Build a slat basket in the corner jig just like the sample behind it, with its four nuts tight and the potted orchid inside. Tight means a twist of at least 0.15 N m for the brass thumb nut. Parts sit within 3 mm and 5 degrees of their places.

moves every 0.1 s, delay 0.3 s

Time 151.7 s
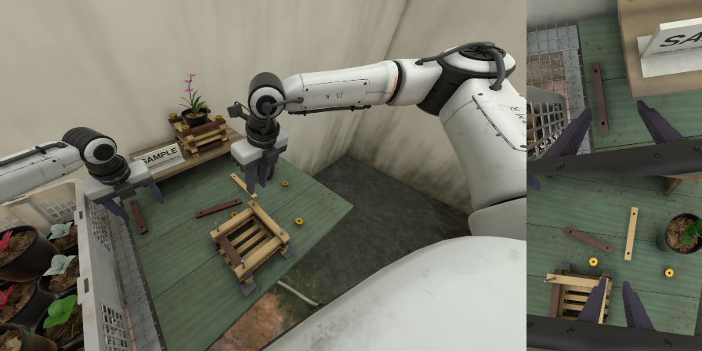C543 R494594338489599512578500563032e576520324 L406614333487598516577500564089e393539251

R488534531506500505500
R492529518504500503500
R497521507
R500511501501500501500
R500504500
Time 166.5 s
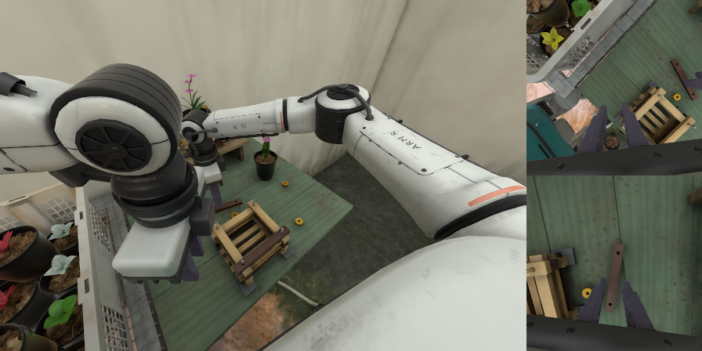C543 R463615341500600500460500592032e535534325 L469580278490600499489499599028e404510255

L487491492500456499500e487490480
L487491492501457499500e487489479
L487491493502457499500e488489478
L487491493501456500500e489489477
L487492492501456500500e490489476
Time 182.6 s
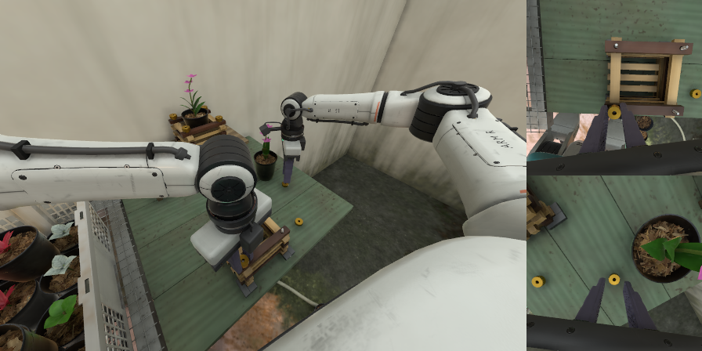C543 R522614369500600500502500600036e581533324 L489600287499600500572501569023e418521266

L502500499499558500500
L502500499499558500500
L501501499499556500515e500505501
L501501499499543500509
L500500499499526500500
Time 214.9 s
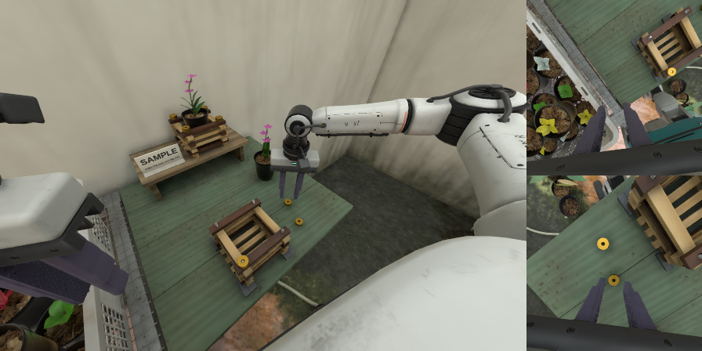C543 R522614346500600500400500509036e591533320 L447566266500600500597500522034e383510229

R500505500500501501500
R500510500
R500517500
R499521500
R500518499e498503501
R500512499500500500464
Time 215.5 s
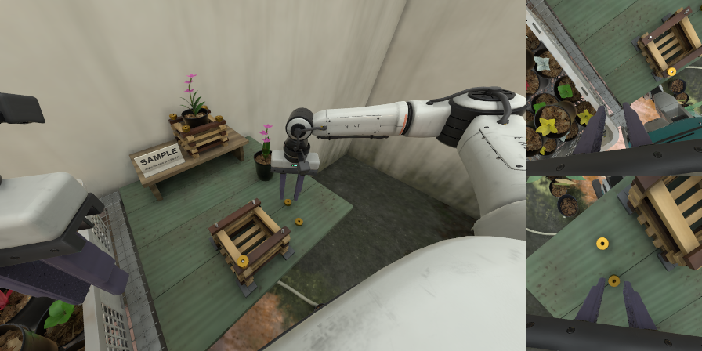C543 R522617346500600500401500510036e591534320 L447566266500600500597500522034e383510229

R500505500
hold
R500500501
hold
hold
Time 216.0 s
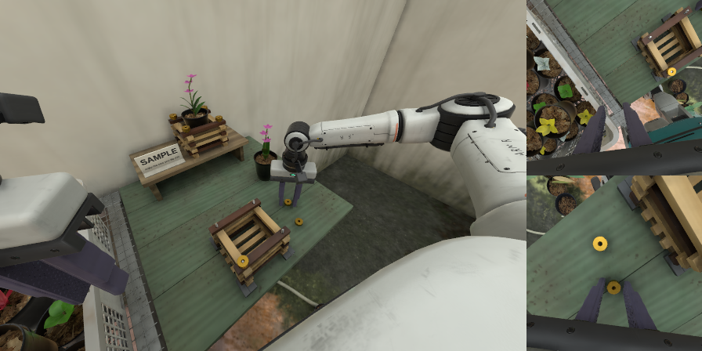C543 R522625346500600500401500510030e590536321 L447566266500600500597500522034e383510229

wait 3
R500491500
R499481499500499500500
R494470497500494500500
R490464495500489500500
R486467494500484500500
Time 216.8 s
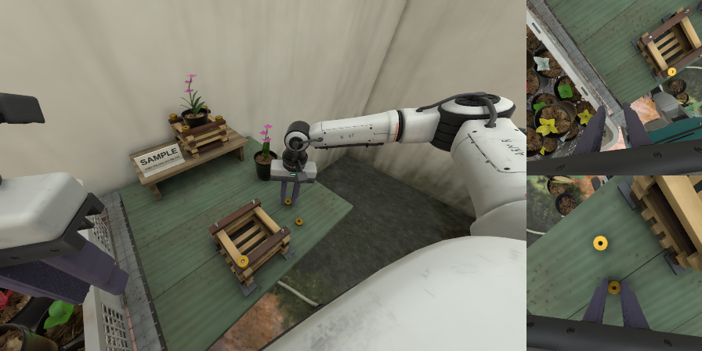C543 R522623346500600500400500510024e590536321 L447566266500600500597500522034e383510229

R484474493500482499500
R483477493500481499500
R483479492500481500500
R483481492500481500500e486489504
R483484492499481500500e486490504
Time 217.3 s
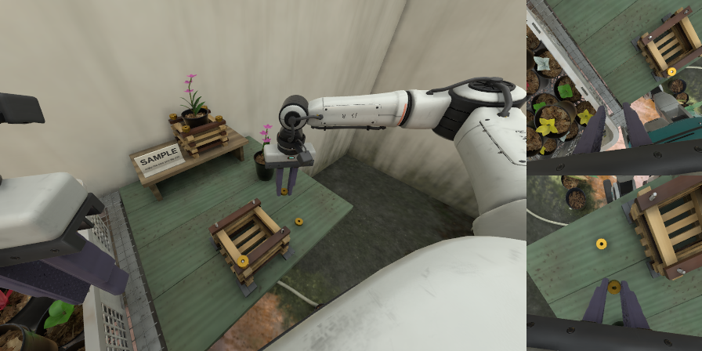C543 R516607343500600500401500487024e587530321 L447566266500600500597500522034e383510229

R483487493500481500500e485493504
R483490493500481500500e485495504
R483492493500481500500
R483494492500481500500
R483496492500481500500
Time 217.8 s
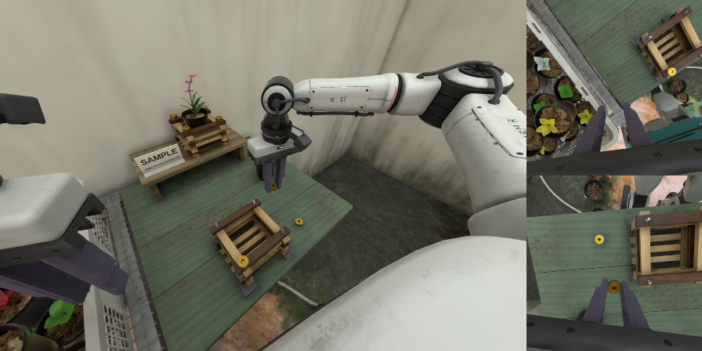C543 R507597339500600500412500453024e580525324 L447566266500600500597500522034e383510229

R483497493500481500500
R483499492500482500500
R483501492500482501500
R484502493500481501500
R485502493500482500500
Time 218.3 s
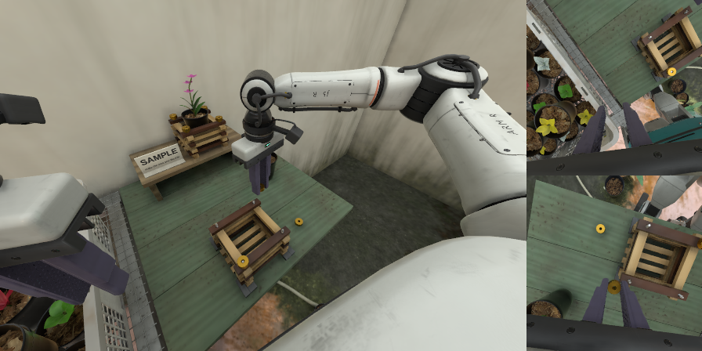C543 R497594335500600500435500424024e572524326 L447566266500600500597500522034e383510229

R488502495500487500500
R492501497500492500500
R496500498500496500500
R499500499
hold
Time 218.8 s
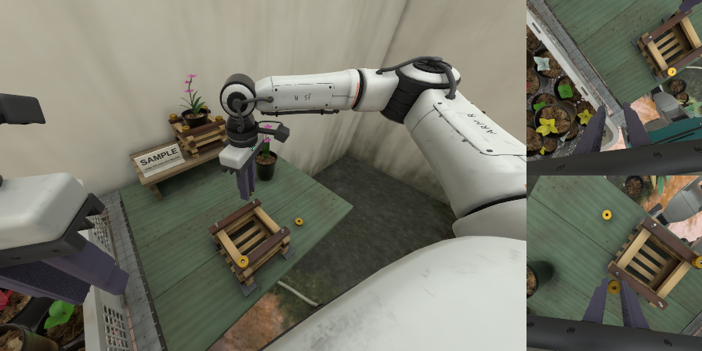C543 R489595331500600500463500407024e564525327 L447566266500600500597500522034e383510229

hold
R507501498
R513502496
R514503495e514498498
R511504496
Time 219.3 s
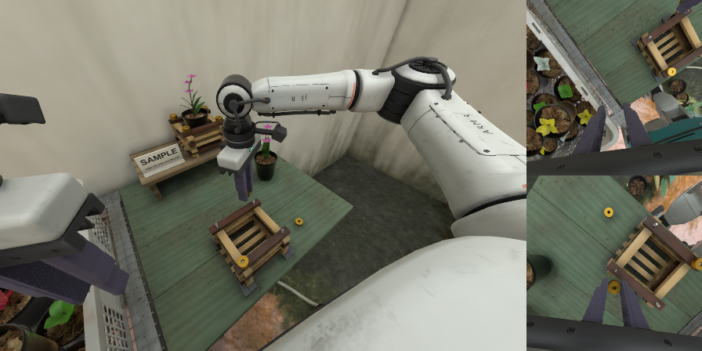C543 R488595331500600500466500406024e563525327 L447566266500600500597500522034e383510229

R505506498
R502508499
R500508500
R500507500
hold
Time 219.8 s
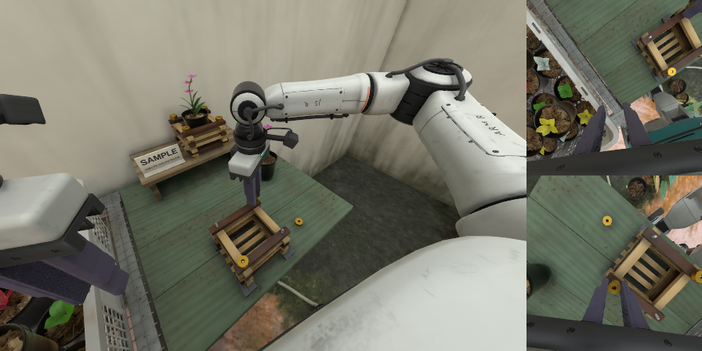C543 R494598329500600500466500406024e569525327 L447567266500600500597500522034e383510229

hold
R501501501500525500500
R501501501500550500500
R501501501500558500500e501495499
R501501501500559500500
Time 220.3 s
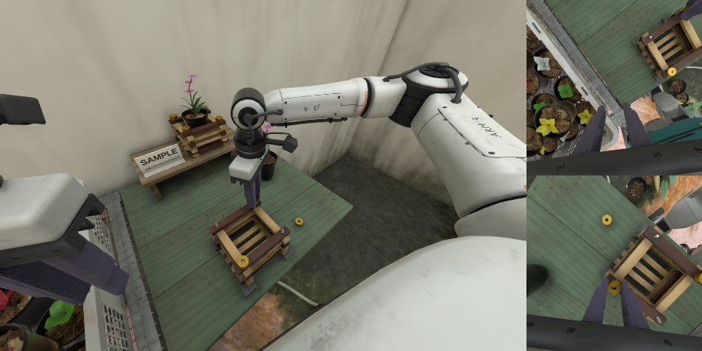C543 R494600329500600500462500408024e568527327 L447567266500600500597500522034e383510229

R501501501500560500500
R501501501500560500500
R501501501500560500500e500495499
R501501501500560500500
R501501501500560500500
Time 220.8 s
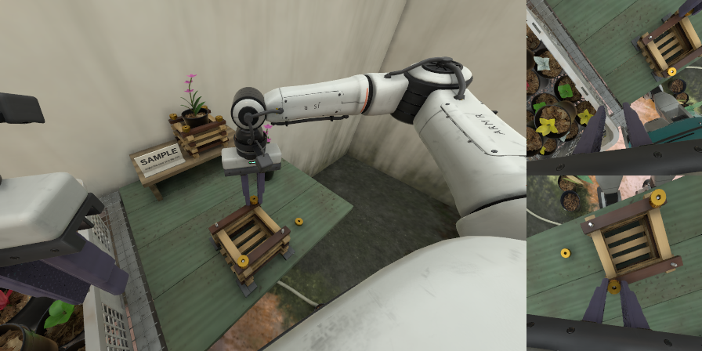C543 R493600329500600500400500492024e568525327 L447566266500600500597500522034e383510229

R501501501500560500500e500494499
R501501501500560500500
R502501501500560500500
R502501501500560500500
R502501500500559500500e499495499
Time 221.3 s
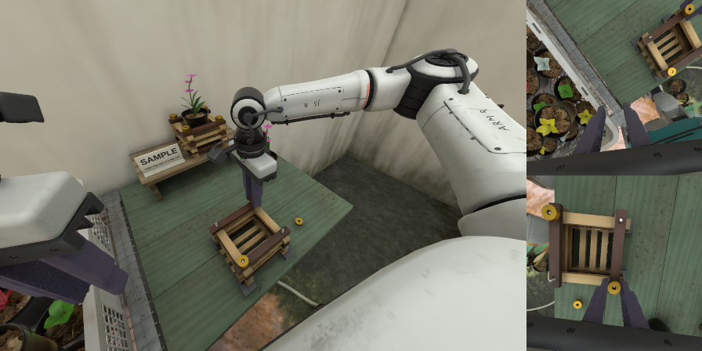C543 R493600329500600500450500587024e568522326 L447566266500600500597500522034e383510229

R502501500500559499500
R502501500500560499500
R502501500500560500500e499492498
R502501500500560500500
R501501500499560500500
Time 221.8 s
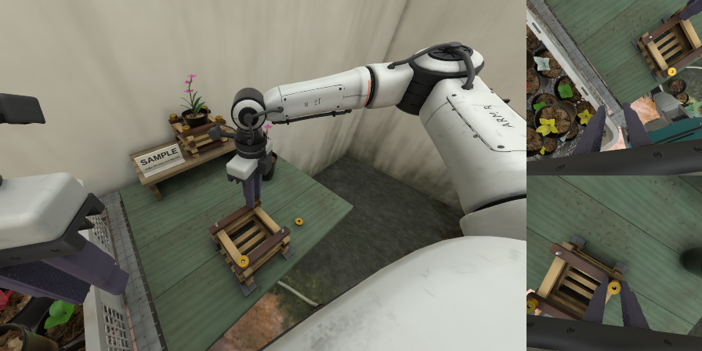C543 R493600329500600500556500583024e568520326 L447566266500600500597500522034e383510229

R501501500499560500500
R501501500499559500500
R501501500500559500500e498491498
R501501500500559500500
R501501500500557500515
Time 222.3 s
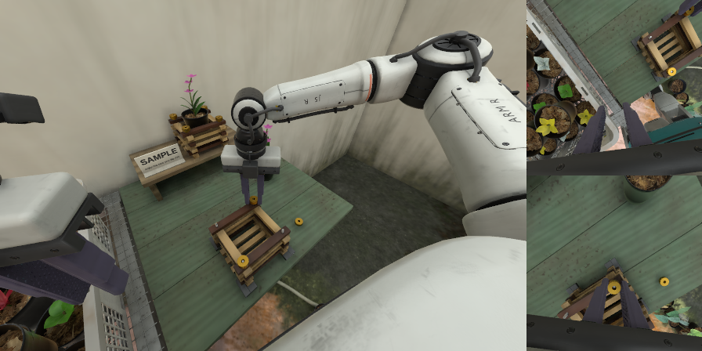C543 R493600329499600500599501484024e567517325 L447566266500600500597500522034e383510229

R501501500499543500508
R501501500499526500500
R501501500500508500500
R501501500500490499500
R499499500500467500500
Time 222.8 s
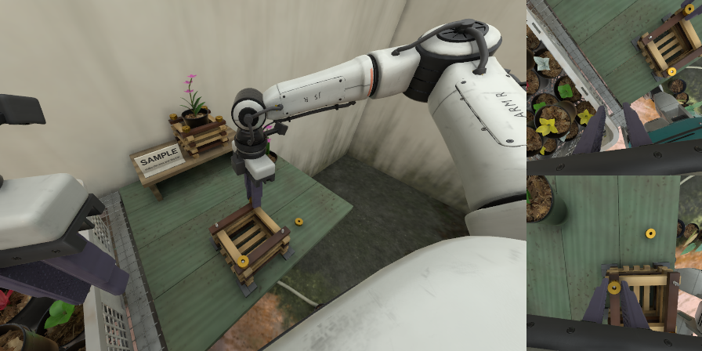C543 R493600329499600500545500411024e567514324 L447567266500600500597500522034e383510229

R499499500500449500500e501504501
R500500500500442500500
R500500500500441500500
R500500500500441500500e502505501
R500500500501441500500
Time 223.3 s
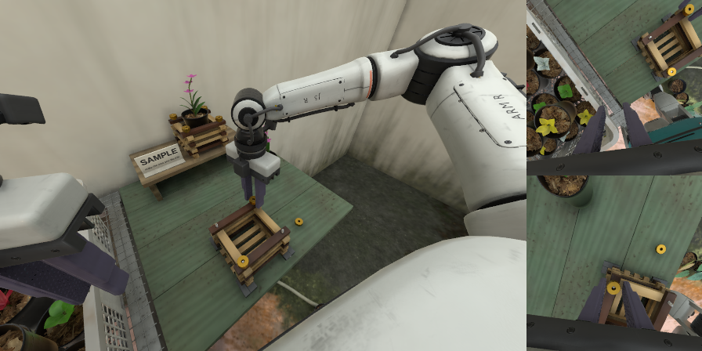C543 R494600329500600500583500444032e567515325 L447566266500600500597500522034e383510229

R500500500500441500500
R500500500500441500500
R500500501500441500500e502504501
R500500500500441500500
R499500500500441500500
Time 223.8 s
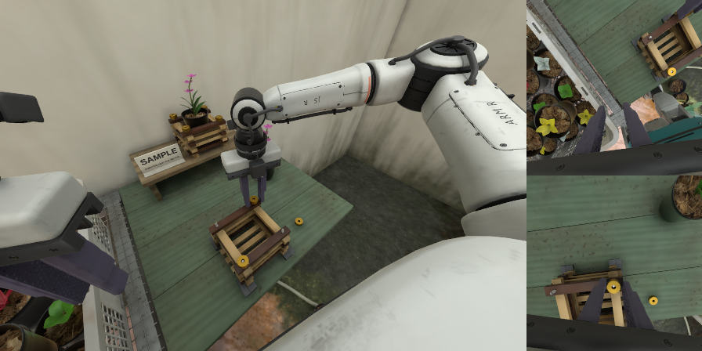C543 R494600329500600500587500550032e567518325 L447566266500600500597500522034e383510229

R500500500500441500500e500505501
R500500500500441500500
R500500500500440500500
R500500500500440500500e502502500
R500501500500441500500
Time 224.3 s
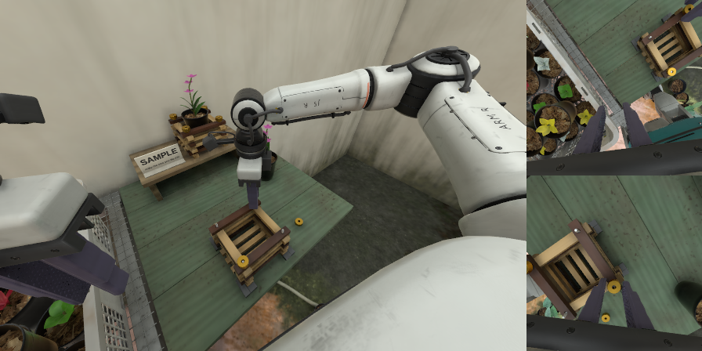C543 R494600329500600500493500600032e568521326 L447566266500600500597500522034e383510229

R500500500500441500500
R500500500500441500500
R500500500500441500500e500501500
R500500500500441499500
R500500500500441499500
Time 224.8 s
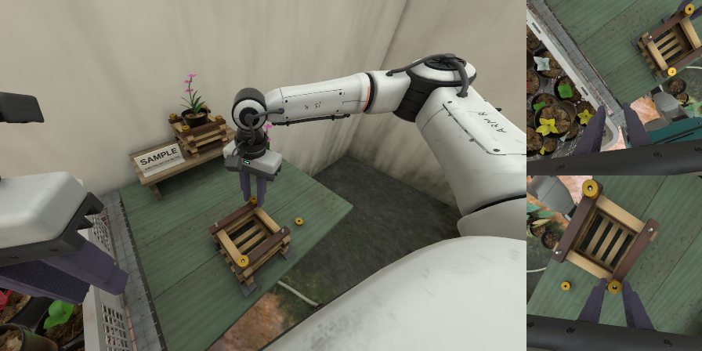C543 R494600329499600500407499536032e569524326 L447566266500600500597500522034e383510229

R500500500500441500500
R500500500500441500500
R500500500501444500468e501500500
R500500500500462500500
R500500500500483500500
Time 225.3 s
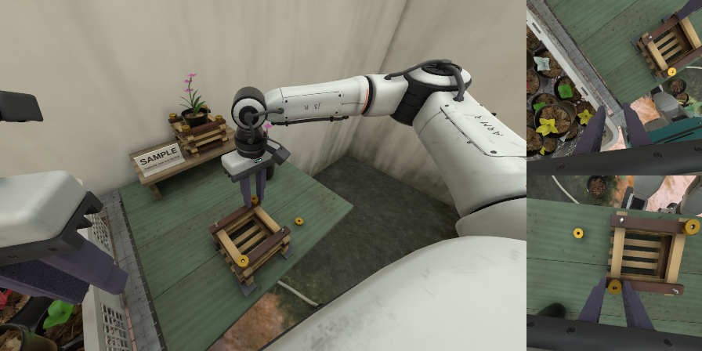C543 R494600329500600500427500432032e569526327 L447566266500600500597500522034e383510229

R500500500500495500500
hold
hold
hold
hold
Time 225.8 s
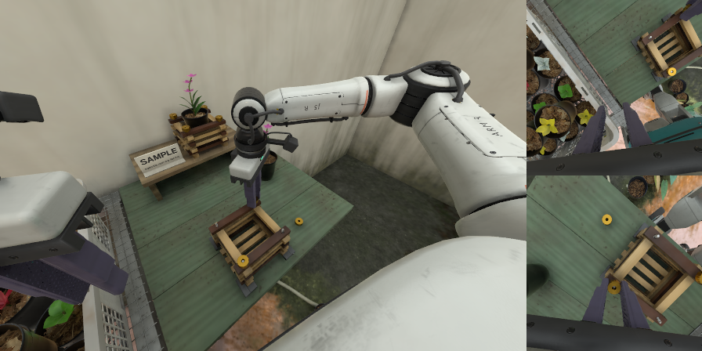C543 R493600329500600500466500406024e569526327 L447566266500600500597500522034e383510229

R501500501500525500500
R501500501500550500500
R501500501500559500500
R501500501500559500500e500493499
R501500501500560500500
R501500501500560500500
R501500501500560500500
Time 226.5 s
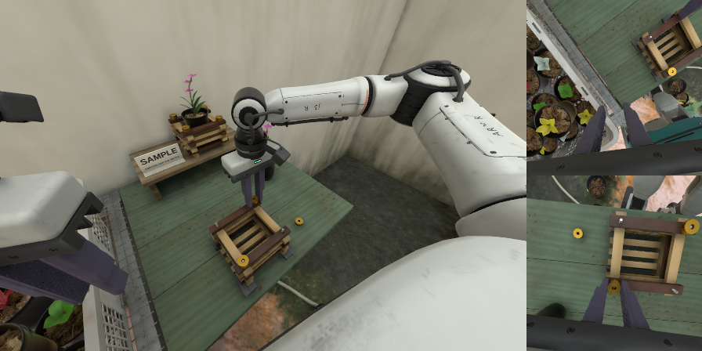C543 R494600329500600500413500450024e569526327 L447566266500600500597500522034e383510229

R501500501500560500500
R501501501500560500500e500494499
R501501501500560500500
R501500501500560500500
R502500501500560500500
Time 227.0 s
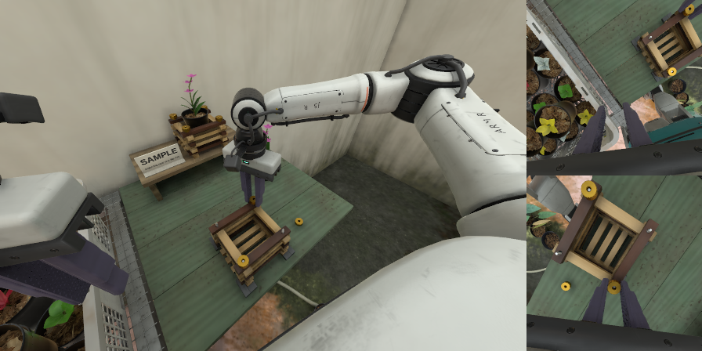C543 R493600329500600500417500556024e568524326 L447566266500600500597500522034e383510229

R502500500500560500500e499495499
R502500500500560500500
R502500500500560500500e500492498
R502500500500560500500
R501501500500559500500
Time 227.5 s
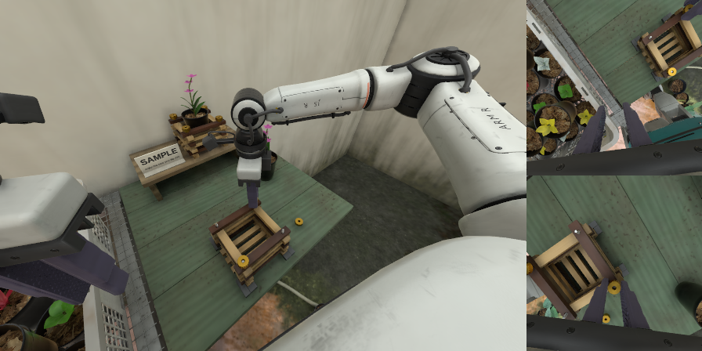C543 R493600329500600500515500599024e568522326 L447566266500600500597500522034e383510229

R501501500499559500500
R502500500499560500500e499492498
R501500500500560500500
R501500500500560500500
R501500500500559500500
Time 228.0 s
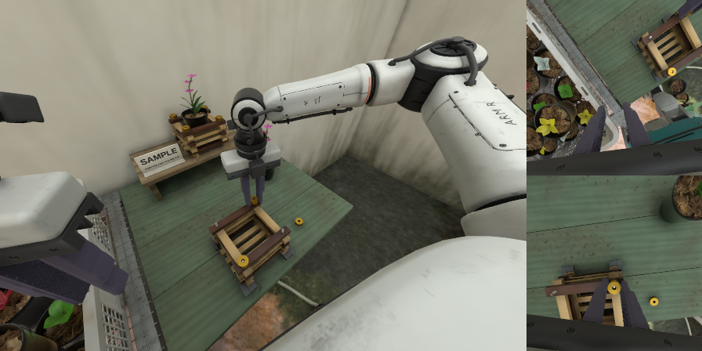C543 R493600329500600500596500529024e567519325 L447566266500600500597500522034e383510229

R501500500500559500500
R501500500500557500515e498492498
R501500500500543500508
R501500500500526500500
R501500500500507500500
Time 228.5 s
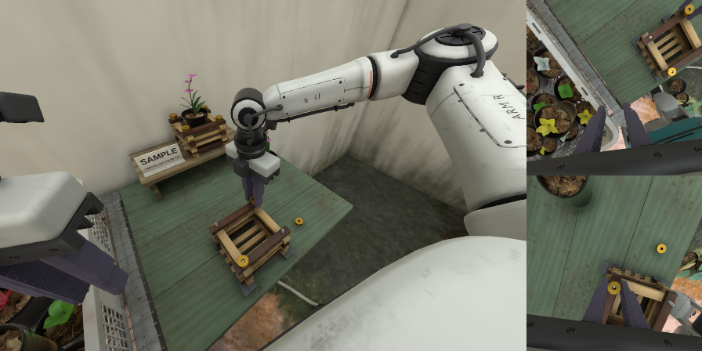C543 R493600329500600500568500426024e567515325 L447566266500600500597500522034e383510229

R500500500500490500500
R499500500500468500500
R499500500500450500500
R500500500500442500500e501504501
R501501500500441500500
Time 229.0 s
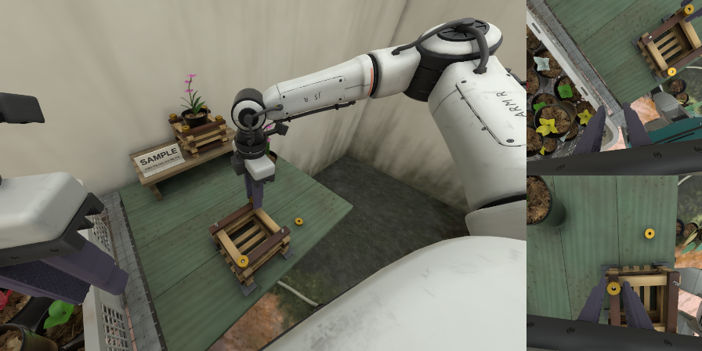C543 R494600329500600500553500415032e566514324 L447566266500600500597500522034e383510229

R500500500500441500500
R500500500500441500500
R500500500500441500500
R500500500500440500500e501504501
R500500500500440500500
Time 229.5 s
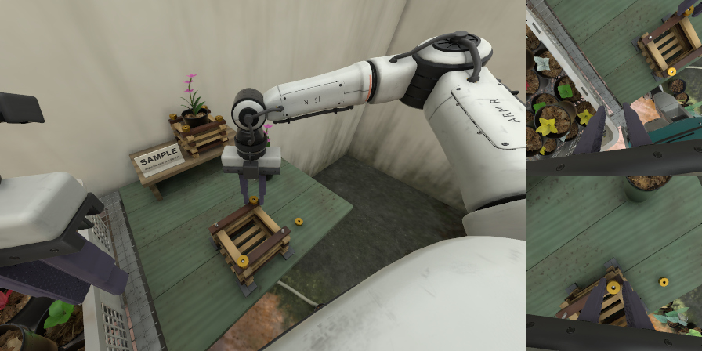C543 R494600329500600500600500507032e567517325 L447566266500600500597500522034e383510229

R500500500500441500500
R500500500500441500500
R500500500500441500500e502502500
R500500500500441500500
R500500500500441500500
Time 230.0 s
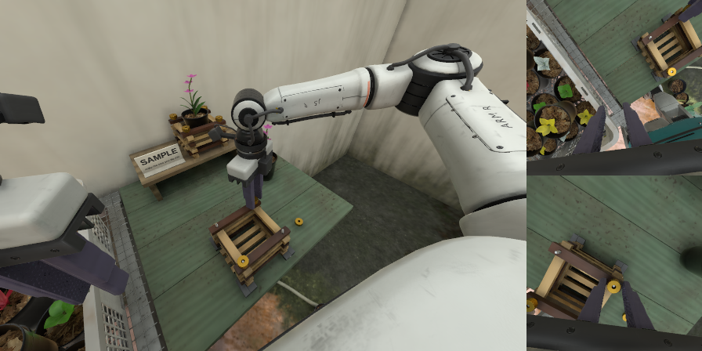C543 R494600329500600500536500593032e568521326 L447566266500600500597500522034e383510229

R500500500500441500500
R500500500500441500500e500504501
R500500500500441500500
R500500500500441500500
R500501500500440500500e500501500
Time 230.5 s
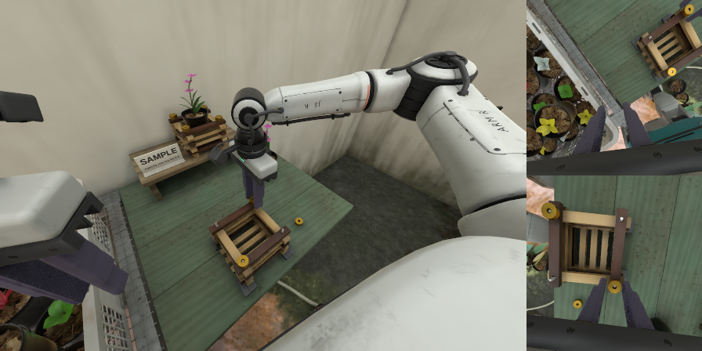C543 R494600329500600500432500573032e568523326 L447566266500600500597500522034e383510229

R499500500500440500500
R499499500500441500500
R500500500500441500500
R501500501501441500500
R501501500501444500468e500501500
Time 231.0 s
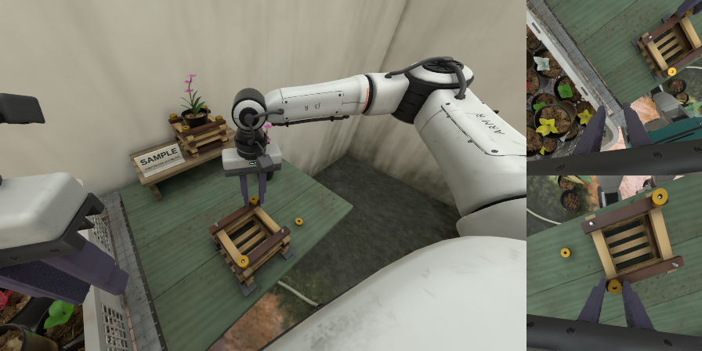C543 R494600329500600500405500470032e569525327 L447566266500600500597500522034e383510229

R500500500500463500500
R499500500500483500500
hold
hold
R501500501500500500500
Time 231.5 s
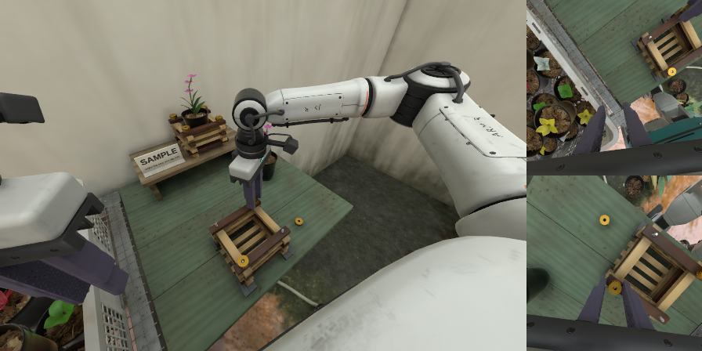C543 R494600329499600500464500407025e569526327 L447566266500600500597500522034e383510229

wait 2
R500500500500525500500
R500500500500550500500
R500500501500559500500e499494499
R501500501500559500500
R501500501500559500500
